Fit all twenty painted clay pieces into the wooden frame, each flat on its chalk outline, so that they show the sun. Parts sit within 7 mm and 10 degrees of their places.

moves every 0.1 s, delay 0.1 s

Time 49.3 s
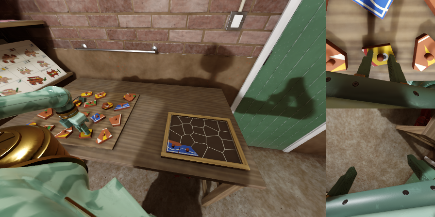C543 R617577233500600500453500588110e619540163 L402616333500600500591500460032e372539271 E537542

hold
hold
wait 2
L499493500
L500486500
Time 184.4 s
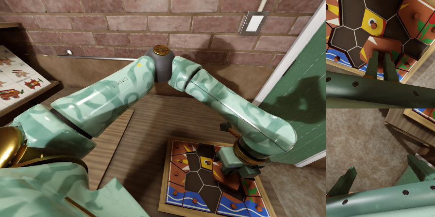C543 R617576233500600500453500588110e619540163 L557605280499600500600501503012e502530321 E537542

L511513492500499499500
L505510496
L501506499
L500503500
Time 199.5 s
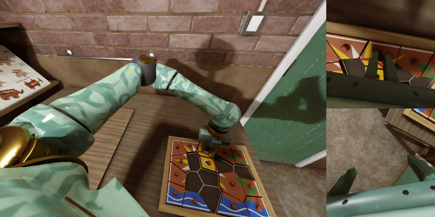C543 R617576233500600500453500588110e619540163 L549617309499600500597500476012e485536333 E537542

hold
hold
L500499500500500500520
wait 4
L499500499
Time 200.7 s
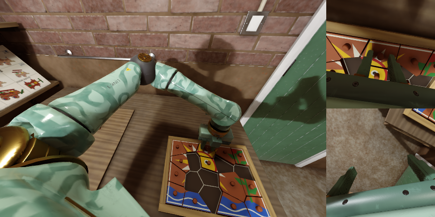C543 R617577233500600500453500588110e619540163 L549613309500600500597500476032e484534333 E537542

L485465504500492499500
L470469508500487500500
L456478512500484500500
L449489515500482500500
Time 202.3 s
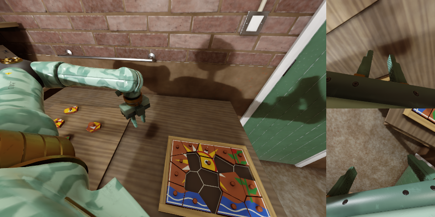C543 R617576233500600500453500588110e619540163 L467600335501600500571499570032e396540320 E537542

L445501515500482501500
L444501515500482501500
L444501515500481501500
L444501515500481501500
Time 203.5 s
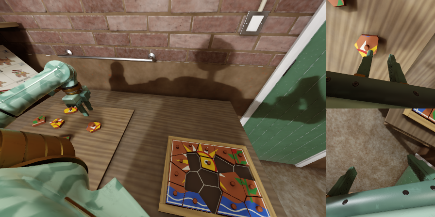C543 R617576233500600500453500588110e620540163 L399601355501600500496500600032e377559286 E537542

L479507505500487501500e501503501
L489506503500493501500e501503501
hold
hold
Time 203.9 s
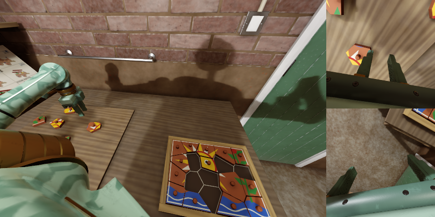C543 R617577233500600500453500588110e620540163 L394603356501600500484500599032e377560286 E537542

hold
B499501500
B495505500
B488512500
B481519500
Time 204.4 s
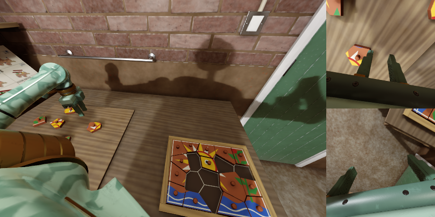C543 R617577233500600500453500588110e619540163 L393603356500600500484500599032e377560286 E537542

B475525500
B471529500
B468531500
B468531501
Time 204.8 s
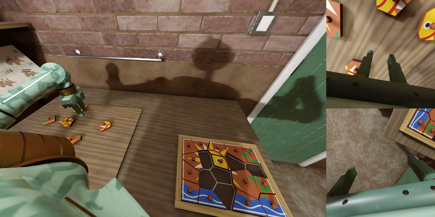C543 R617577233500600500453500588110e617540162 L394603356500600500484500599032e375560286 E537542

B469530501
B473527500
B477522500
B483516500
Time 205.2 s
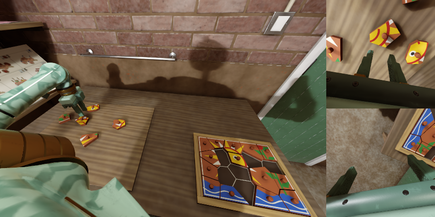C543 R617576233500600500453500588110e619540163 L394603357500600500484500599032e376560286 E537542

B490510500
hold
hold
hold
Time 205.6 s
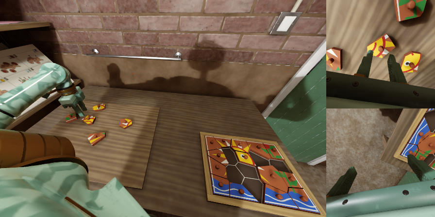C543 R617577233500600500453500588110e620540163 L394603357500600500484500599032e378560286 E537542

hold
hold
hold
hold
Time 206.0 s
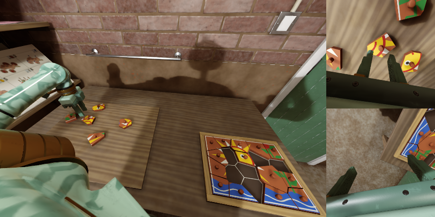C543 R617577233500600500453500588110e620540163 L394603357500600500484500599032e377560286 E537542

hold
hold
L499505500
L499511500
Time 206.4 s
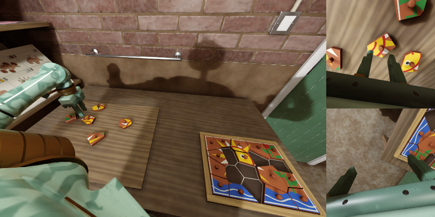C543 R617577233500600500453500588110e620540163 L394604357500600500484500599032e377561286 E537542

L499516500
L499519500
L500518499e502509498
L500514499e502508499
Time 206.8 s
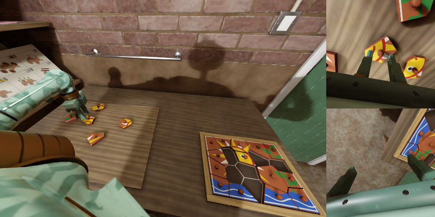C543 R617577233500600500453500588110e620540163 L393612357500600500484500599032e378563285 E537542

L500509500e501504499
L500506500e501503501
L500504499
hold
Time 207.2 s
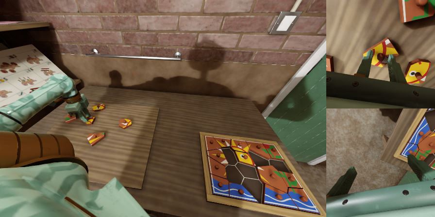C543 R617576233500600500453500588110e620540163 L393615356500600500484500599032e378565285 E537542

L500500500
L500500500500500500468
hold
hold
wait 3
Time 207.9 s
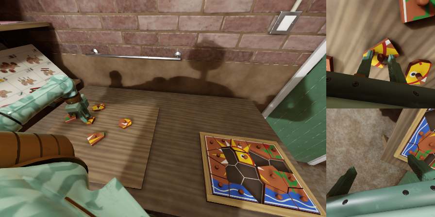C543 R617576233500600500453500588110e620540163 L393615357500600500484500599024e378565285 E537542

hold
hold
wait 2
L500491500
L501482499500501500500
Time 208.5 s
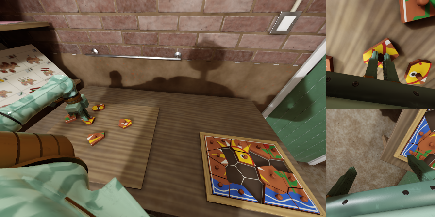C543 R617576233500600500453500588110e620540163 L393614357500600500484500599012e378564285 E537542

L511476496500504500500e498491502
L523475493499509500500e499492504
L535481490499514500500
L543489488500517500500
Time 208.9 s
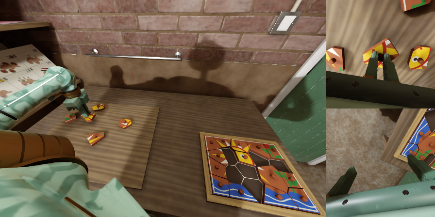C543 R617576233500600500453500588110e620540163 L402604354500600500497500600012e377560286 E537542

L547495487500519500500e501496507
L549498486500519499500e503497511
L549499486500519499500e504496514
L549500486499519499500e506494519
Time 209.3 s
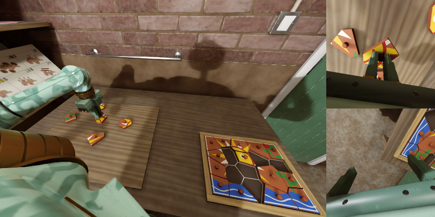C543 R617577233500600500453500588110e620540163 L423603348499600500525500597012e378558291 E537542

L549499486499520499500
L549499486500520499500
L548500486500519499500
L548499487500519499500
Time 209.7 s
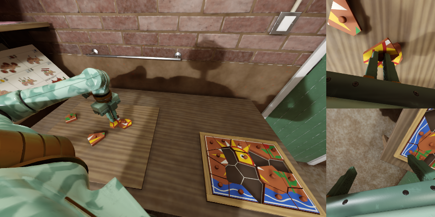C543 R617577233500600500453500588110e620540163 L444604342499600500552500586012e383552302 E537542

L548499487500519499500
L549499486500519499500
L549499486500519500500
L548499486500519500500e538478536
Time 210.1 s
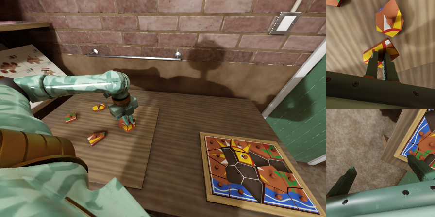C543 R617577233500600500453500588110e620540163 L465604336499600500574501568012e395541319 E537542

L548499485500519499500
L548499483500519499500
L547499482500519499500
L547499481500519499500
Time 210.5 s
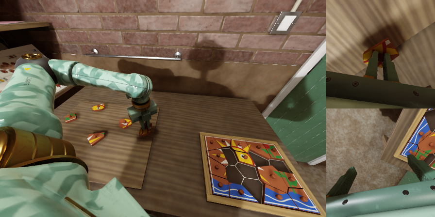C543 R617577233500600500453500588110e620540163 L485604329499600500590501544012e414534332 E537542

L547499481500519499500
L547499482500520499500
L547499482500520499500
L547499481500519499500e553493508
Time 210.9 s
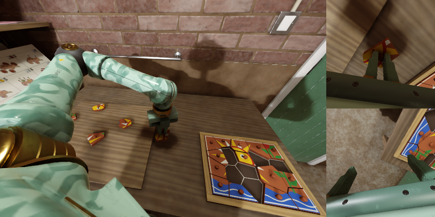C543 R617577233500600500453500588110e619540163 L505604320499600500599501516012e437530340 E537542

L547499481500519499500
L548499482500519499500
L548499482500519499500
L547499482500519499500
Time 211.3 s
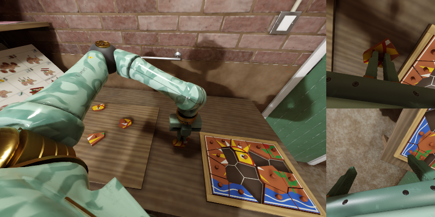C543 R617577233500600500453500588110e619540163 L525604312499600500599501488012e461529340 E537542

L547499482500519499500
L547499481500519499500
L547499481500519498500
L547499482500519498500
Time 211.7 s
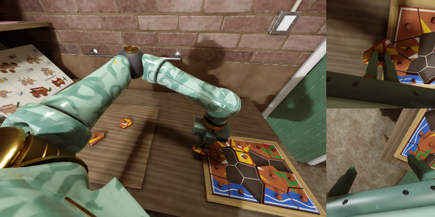C543 R617577233500600500453500588110e619540163 L545604303499600499592501460012e481533335 E537542

L547499482501519499500
L547499482501519499500
L547500481500519499500
L547501482500519499500
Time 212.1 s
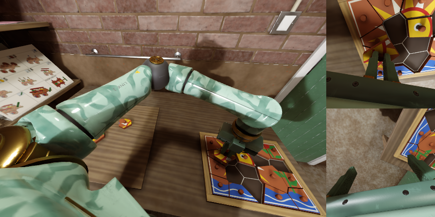C543 R617577233500600500453500588110e619540163 L565604295499600499577501436012e499537324 E537542

L542504484501519498500
L535507487501520498500
L526511491501520499500e520513476
L518513494500518499500e514512482
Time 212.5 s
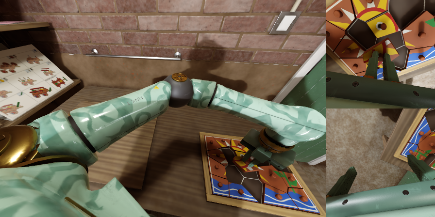C543 R617577233500600500453500588110e619540163 L580607289499600500555500417012e511544312 E537542

L511512497500515499500
L505510499501512499500
L501506500
L500502500500502500500
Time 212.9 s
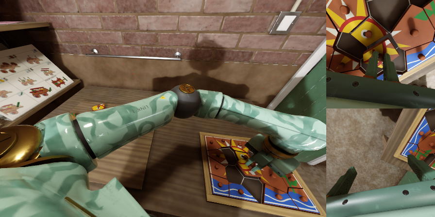C543 R617577233500600500453500588110e619540163 L583612288500600500540500408012e514548308 E537542

hold
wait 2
L500500500
L502501499
L503502499
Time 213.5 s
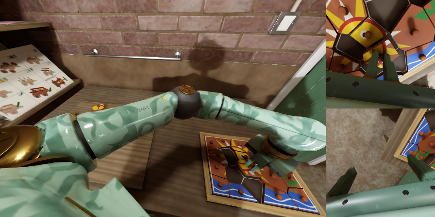C543 R617577233500600500453500588110e619540163 L583612288499600500540500408012e514548308 E537542

L502502499
L501502500
L500503500
L500504500
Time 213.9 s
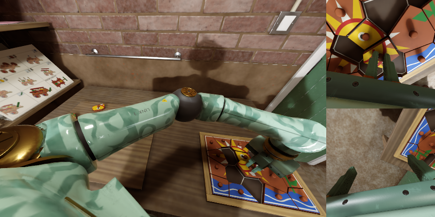C543 R617577233500600500453500588110e619540163 L584614288499600500540500408012e515550307 E537542

L500505500
L500505500
L501504500
L501503500
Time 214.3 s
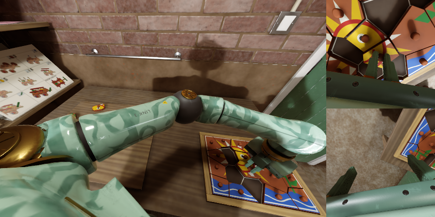C543 R617577233500600500453500588110e619540163 L585616288499600500540500408012e515551306 E537542

L500502500
L500502500
L500502500
L499499500
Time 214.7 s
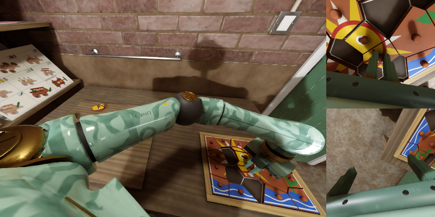C543 R617577233500600500453500588110e620540163 L585617288499600500540500408012e515552306 E537542

hold
hold
hold
hold
hold
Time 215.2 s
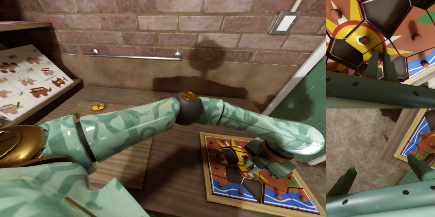C543 R617577233500600500453500588110e619540163 L585617288499600500540500408012e515552306 E537542

L500499500500500500520
hold
hold
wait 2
L499492500
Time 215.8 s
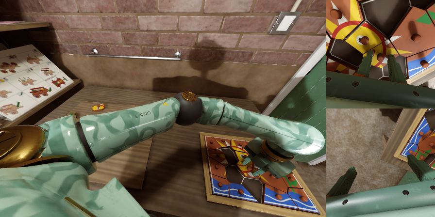C543 R617577233500600500453500588110e619540163 L585617288499600500540500408032e515552306 E537542

L499482500
L493472503500498499500
L484466507500497500500
L470471514500495500500
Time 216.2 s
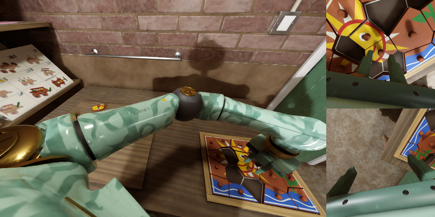C543 R617577233500600500453500588110e619540163 L583608289500600500541500409032e512545311 E537542

L458481520500493500500
L451491523499492501500e458485539
L449497524499492501500
L448499524500492501500
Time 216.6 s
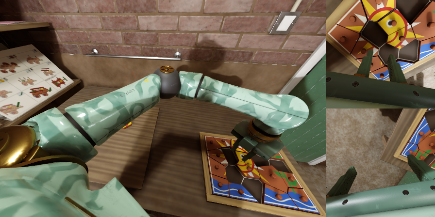C543 R617577233500600500453500588110e619540163 L565601298501600500550500413032e495539327 E537542

L448500524500491501500
L448500525499491501500
L448501525499492501500
L448501524500492501500
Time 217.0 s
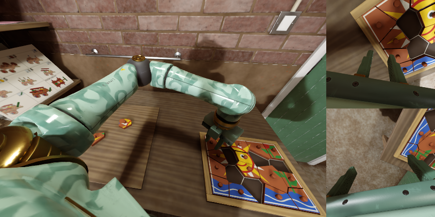C543 R617577233500600500453500588110e619540163 L544601309501600500561499421032e473537338 E537542

L448500524500492501500
L448500524500492501500
L448501525499492501500
L448501525499492501500
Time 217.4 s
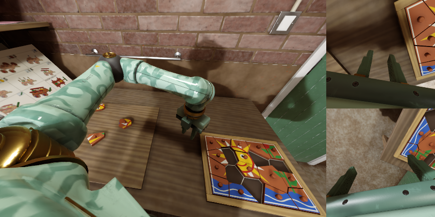C543 R617577233500600500453500588110e619540163 L522601320501600500570499428032e449538342 E537542

L448501524500492501500
L449500524500492501500
L449500524500492501500
L448501524500492501500
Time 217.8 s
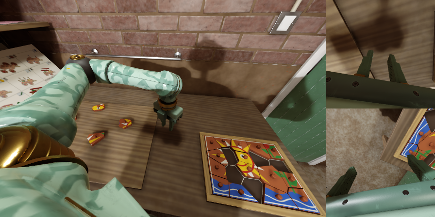C543 R617577233500600500453500588110e619540163 L500601331501600500578499437032e424539337 E537542

L448501525500492501500
L448500525500492501500
L448500524500492501500
L449501524500492501500
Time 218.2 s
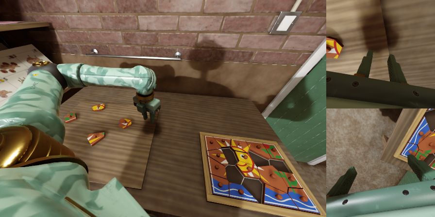C543 R617577233500600500453500588110e619540163 L478601342501600500585499447032e404541327 E537542

L449501525500492501500
L449500525500492500500
L449500524501492500500
L450500524501492501500
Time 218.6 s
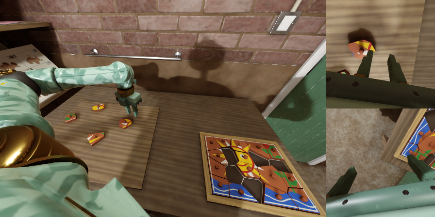C543 R617577233500600500453500588110e619540163 L456601353501600499590499457032e391542315 E537542

L450500524500492501500
L450500524500492500500e488503484
Re500502501 L450500524501492500500e490505487
L450500524501492501500
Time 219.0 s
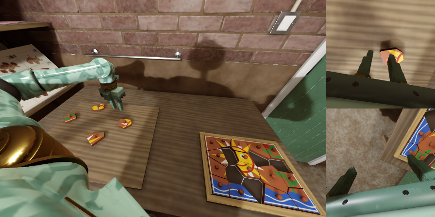C543 R617576232500600500453500588110e619540163 L435601363501600499595499469032e386543308 E537542

L450499524501492501500
L449500524500492501500
L450501525500492500500
L455502523501492500500
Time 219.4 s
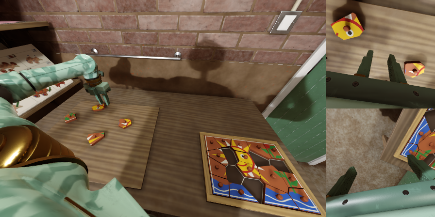C543 R617576232500600500453500588110e619540163 L413601374501600499598499480032e385543307 E537542

L461503520501492501500
L471505514501493501500
L482507509501495501500
L492505505501497501500
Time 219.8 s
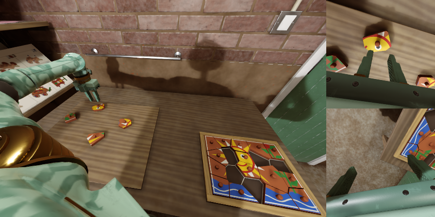C543 R617576232500600500453500588110e619540163 L398603382501600499600499491032e387543310 E537542

L498502502
hold
hold
hold
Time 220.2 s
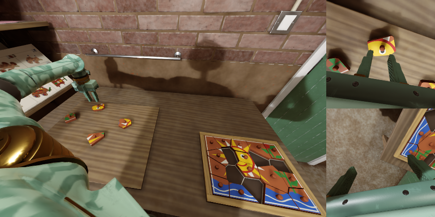C543 R617576232500600500453500588110e620540163 L397604383500600500600500493032e387543310 E537542

hold
L502507501
L503515502
L502519502
L501518501
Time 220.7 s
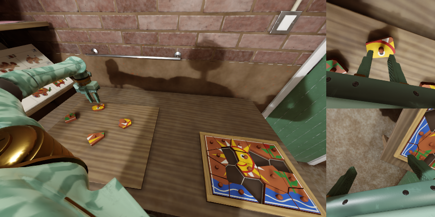C543 R617576232500600500453500588110e619540163 L398608383500600500600500493032e388543312 E537542

L500514500
L500510500
L500506500
L500503500
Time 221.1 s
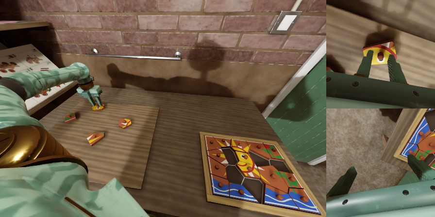C543 R617576232500600500453500588110e620540163 L398614383500600500600500493032e389544313 E537542

hold
L500500499
L500500499500500500468
hold
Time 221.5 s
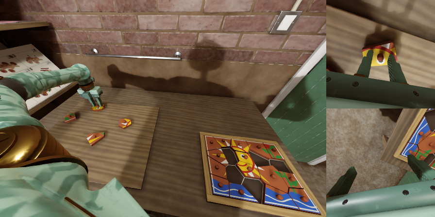C543 R617576232500600500453500588110e619540163 L398615383500600500600500493032e389544313 E537542

hold
hold
hold
hold
L500490500
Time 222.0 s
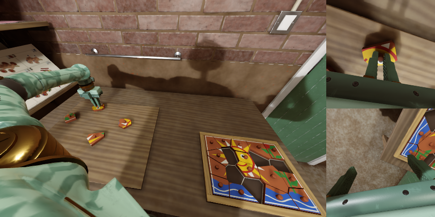C543 R617576232500600500453500588110e620540163 L398615383500600500600500493012e389544313 E537542

L502480499
L513475493500498500500
L526474487500495500500
L539481483499493500500
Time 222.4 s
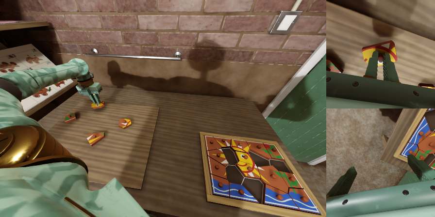C543 R617576232500600500453500588110e620540163 L403605381500600501600500496012e387543309 E537542

L548490479499491499500
L552497477499491499500
L552499476499491499500
L553500476499490500500
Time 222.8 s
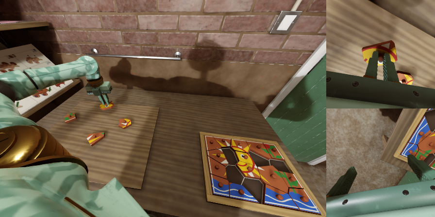C543 R617576232500600500453500588110e620540163 L424603371500600500600500510012e386542309 E537542

L553500476499490500500
L553500476499491499500
L553499476499491499500
L552500476499490499500
